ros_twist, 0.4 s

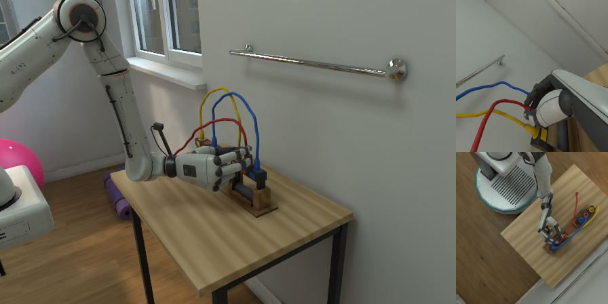R 690 -186 162, 99 -11 -1, -11 -99 2, 8, tips 22 51 177, 34 79 178, 9 81 178, -14 60 80, -31 60 72. Base. Camera 113 -888 550, 55 74 -39, 79 -61 -4

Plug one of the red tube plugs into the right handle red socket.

twist: {linear: {x: 0.001, y: -0.002, z: -0.014}, angular: {x: 0.01, y: -0.02, z: 0.00}}
gripper: {position: 0.000}
thumb: {thumb_x: 0.000, thumb_y: 0.000, thumb_z: 0.000}
index: {index_x: 0.000, index_y: 0.000, index_z: 0.000}
middle: {middle_x: 0.000, middle_y: 0.000, middle_z: 0.000}
ring: {ring_x: 0.000, ring_y: 0.000, ring_z: 0.000}
little: {little_x: 0.000, little_y: 0.000, little_z: 0.000}
cmd_vel: {linear: {x: 0.000, y: 0.000}, angular: {z: 0.000}}
